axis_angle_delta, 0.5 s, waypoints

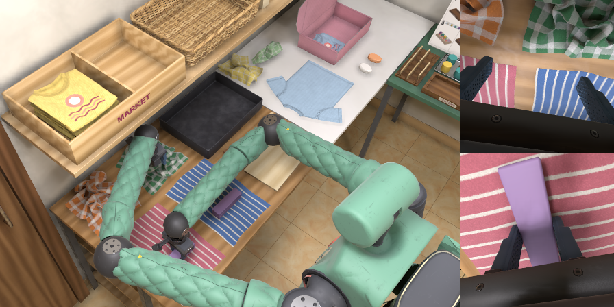R 606 213 834, 1 1 -100, 100 4 1, 39. L 896 76 932, 0 0 -100, 0 -100 0, 110. Base. Camera -25 700 2474, 39 -46 -80, -73 -68 4

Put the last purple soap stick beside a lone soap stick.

right position: 0.0 0.0 0.0; gripper: 5.6
left position: 0.0 0.0 0.0
base: 0.0 0.0 0.0
